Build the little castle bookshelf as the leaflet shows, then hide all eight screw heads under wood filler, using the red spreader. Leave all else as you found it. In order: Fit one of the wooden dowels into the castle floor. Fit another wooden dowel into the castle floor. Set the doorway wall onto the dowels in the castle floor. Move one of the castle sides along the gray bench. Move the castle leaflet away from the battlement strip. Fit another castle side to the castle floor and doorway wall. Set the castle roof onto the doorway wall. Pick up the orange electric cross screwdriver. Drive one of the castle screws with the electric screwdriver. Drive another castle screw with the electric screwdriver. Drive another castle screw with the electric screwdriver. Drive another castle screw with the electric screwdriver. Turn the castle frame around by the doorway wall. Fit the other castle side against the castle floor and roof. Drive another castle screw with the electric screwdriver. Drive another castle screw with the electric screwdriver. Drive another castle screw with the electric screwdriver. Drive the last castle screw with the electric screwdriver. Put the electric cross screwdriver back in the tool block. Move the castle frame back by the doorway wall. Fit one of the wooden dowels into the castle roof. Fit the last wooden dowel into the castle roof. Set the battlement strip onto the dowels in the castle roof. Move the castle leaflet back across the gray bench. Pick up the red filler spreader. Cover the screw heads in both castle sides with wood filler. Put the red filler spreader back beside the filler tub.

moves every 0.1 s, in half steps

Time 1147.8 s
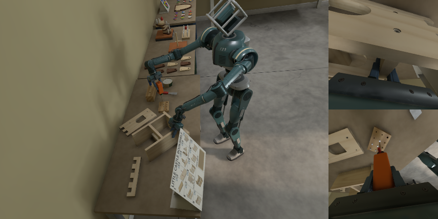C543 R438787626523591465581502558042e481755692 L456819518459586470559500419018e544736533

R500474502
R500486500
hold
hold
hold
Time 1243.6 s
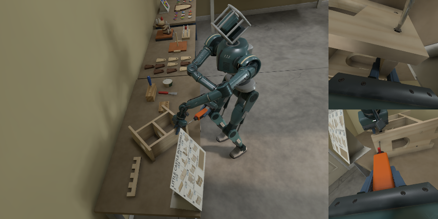C543 R514818563427544448442498581042e509767644 L463819524459586471559501420018e554742537

hold
hold
hold
R486498492
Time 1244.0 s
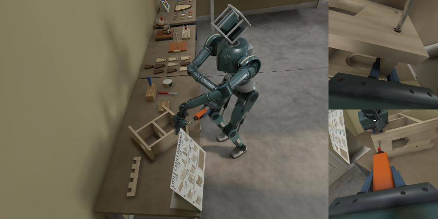C543 R514818563427544448442498581042e509767644 L463819524459586471559501420018e554742537

hold
hold
hold
R486496492
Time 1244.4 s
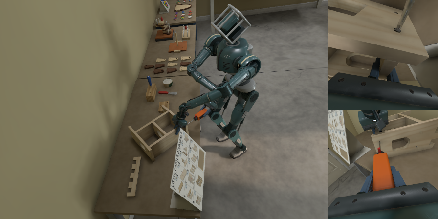C543 R514818563427544448442498581042e509767644 L463819524459586471559501420018e554742537

hold
hold
R485498492
hold
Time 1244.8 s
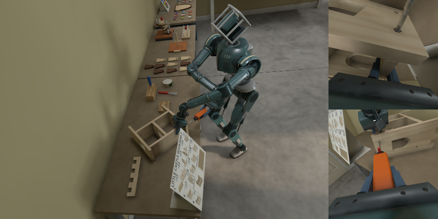C543 R514818563427544448442498581042e509767644 L463819524459586471559501420018e554742537

hold
hold
hold
hold
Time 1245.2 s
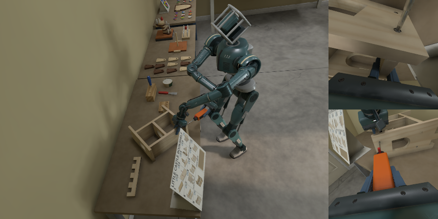C543 R514818563427544448442498581042e509767644 L463819524459586471559501420018e554742537

hold
R485496492
hold
hold
